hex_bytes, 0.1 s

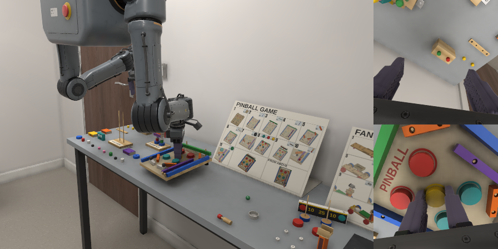R -20 471 1155, 6 100 5, -8 5 -100, 30. L -225 285 1528, 10 97 20, -94 3 33, 94. Base. Camera 536, 1 28 96, 100 -3 0

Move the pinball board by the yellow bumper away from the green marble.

78078E81F80A7FC7C2FFF800800800800800800000800800800
